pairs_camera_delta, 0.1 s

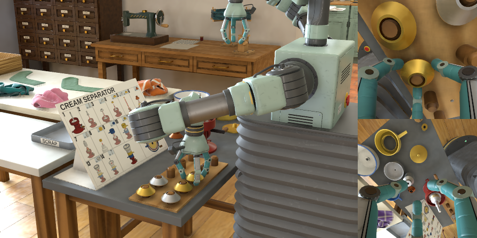R 226 -323 1898, 0 95 32, -1 32 -95, 39, tips 0 -28 146, 24 14 146, -24 14 146. L 50 187 1512, 1 95 32, -93 -11 34, 56, tips 0 35 147, 30 -17 147, -33 -19 147. Base. Camera 675, 0 -95 -32

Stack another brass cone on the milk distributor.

R: position x=+0 y=+0 z=+0 grip=+1 thumb thumb_x=+0 thumb_y=+0 thumb_z=+0 index index_x=+1 index_y=+0 index_z=+0 middle middle_x=+0 middle_y=+0 middle_z=+0 | L: position x=+0 y=+0 z=+0 grip=-16 thumb thumb_x=+0 thumb_y=-4 thumb_z=-1 index index_x=-4 index_y=+2 index_z=-2 middle middle_x=+3 middle_y=+1 middle_z=-1 | base forward=+0 left=+0 turn_left=+0.0
